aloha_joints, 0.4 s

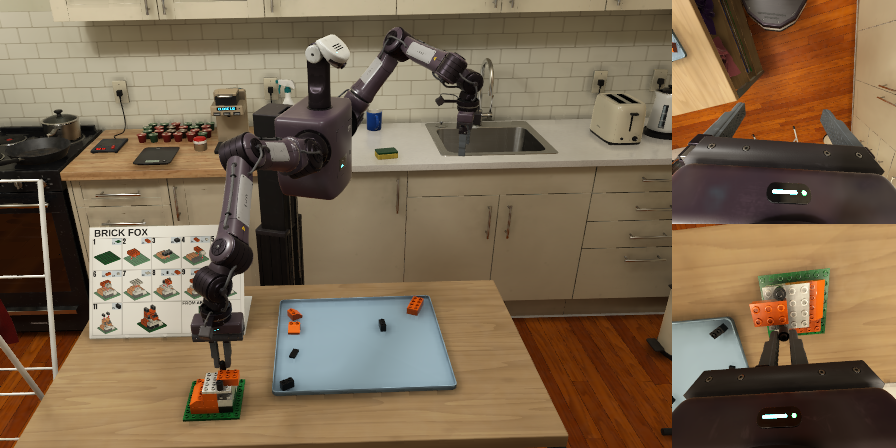R joints 24 116 -87 63 -40 46 -49, 77 -793 101, 0 0 -100, -94 -33 0, 14. L joints 147 15 -131 88 -74 55 150, 498 118 354, 0 0 -100, 0 100 0, 110. Torso joints 754. Base. Camera 674 -1755 993, -28 85 -44, 95 30 -2
[2.572, 0.265, -2.285, 1.533, -1.296, 0.961, 2.613, 1.00, 0.417, 2.028, -1.513, 1.103, -0.698, 0.801, -0.852, 0.13, 0.754, 0.000, 0.000, 0.000]

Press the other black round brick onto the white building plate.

[2.572, 0.265, -2.285, 1.533, -1.296, 0.961, 2.613, 1.00, 0.398, 2.003, -1.503, 1.063, -0.698, 0.818, -0.855, 0.00, 0.754, 0.000, 0.000, 0.000]
